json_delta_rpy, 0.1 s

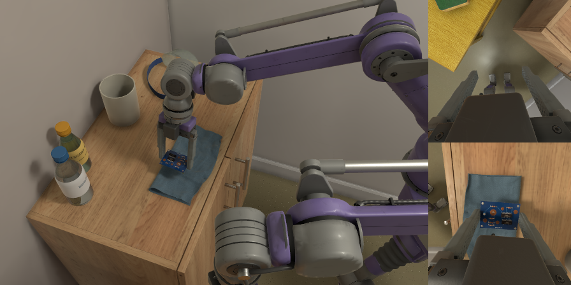R 539 -444 863, 15 14 -98, 69 -73 0, 68. L 565 -46 975, 0 0 -100, 0 -100 0, 80. Camera 680 132 1686, -24 -56 -79, -92 38 1

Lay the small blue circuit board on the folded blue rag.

{"right": {"position": {"x": -12.5, "y": -5.7, "z": -5.6}, "rotation": {"roll": 0.0, "pitch": 0.0, "yaw": 1.2}, "grip": 0.73}}
